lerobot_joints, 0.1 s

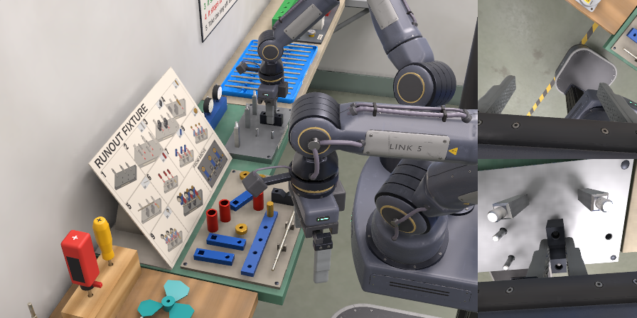R joints 31 38 17 99 -43 46 15, 458 -342 840, 0 0 -100, -3 -100 0, 20. L joints -23 -31 -33 110 -36 93 16, 210 414 1110, 0 0 -100, 42 -91 0, 110. Torso joints 517. Base. Camera 102 1078 1775, 25 -76 -59, -96 -28 -4
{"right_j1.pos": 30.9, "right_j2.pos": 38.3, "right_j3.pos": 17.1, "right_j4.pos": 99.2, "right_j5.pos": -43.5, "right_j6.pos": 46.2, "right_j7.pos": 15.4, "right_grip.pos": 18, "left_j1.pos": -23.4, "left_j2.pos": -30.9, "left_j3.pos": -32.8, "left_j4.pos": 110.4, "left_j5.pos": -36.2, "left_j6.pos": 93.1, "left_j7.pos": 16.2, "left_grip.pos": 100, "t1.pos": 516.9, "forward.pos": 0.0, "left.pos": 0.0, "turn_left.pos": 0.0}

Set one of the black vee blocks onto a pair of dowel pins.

{"right_j1.pos": 30.9, "right_j2.pos": 38.3, "right_j3.pos": 17.1, "right_j4.pos": 99.2, "right_j5.pos": -43.5, "right_j6.pos": 46.3, "right_j7.pos": 15.4, "right_grip.pos": 32, "left_j1.pos": -23.4, "left_j2.pos": -30.9, "left_j3.pos": -32.8, "left_j4.pos": 110.4, "left_j5.pos": -36.2, "left_j6.pos": 93.2, "left_j7.pos": 16.2, "left_grip.pos": 100, "t1.pos": 516.9, "forward.pos": 0.1, "left.pos": -0.1, "turn_left.pos": 0.0}
